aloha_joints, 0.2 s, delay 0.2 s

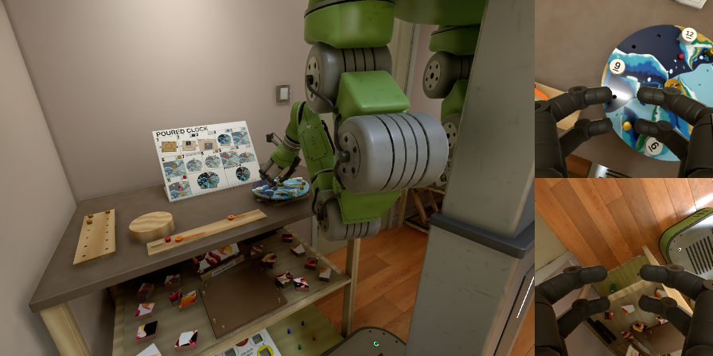R joints 37 -38 96 50 127 140 -60, 368 -415 848, 0 0 -100, -86 51 0, 30, tips 18 -23 131, 18 23 131, -18 23 131, -18 -23 131. L joints -23 -54 77 105 25 -127 166, 414 145 927, 50 15 -85, 29 -96 0, 23, tips 19 20 131, 18 -19 130, -18 -19 130, -18 20 130. Torso joints 639. Base. Camera -230 537 1211, 81 -47 -34, -51 -86 -5
[-0.406, -0.942, 1.336, 1.828, 0.435, -2.212, 2.903, 0.18, 0.019, 0.020, 0.131, 0.018, -0.019, 0.130, -0.018, -0.019, 0.130, -0.018, 0.020, 0.130, 0.650, -0.657, 1.680, 0.878, 2.208, 2.437, -1.054, 0.24, 0.018, -0.023, 0.131, 0.018, 0.023, 0.131, -0.018, 0.023, 0.131, -0.018, -0.023, 0.131, 0.639, 0.000, 0.000, 0.000]

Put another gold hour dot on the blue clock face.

[-0.098, -0.688, 1.435, 1.495, 0.631, -2.321, 2.832, 0.18, 0.019, 0.019, 0.131, 0.018, -0.019, 0.130, -0.018, -0.020, 0.130, -0.018, 0.020, 0.130, 0.650, -0.656, 1.668, 0.883, 2.215, 2.428, -1.047, 0.24, 0.018, -0.023, 0.131, 0.018, 0.023, 0.130, -0.018, 0.023, 0.130, -0.018, -0.022, 0.131, 0.643, 0.000, 0.000, 0.000]
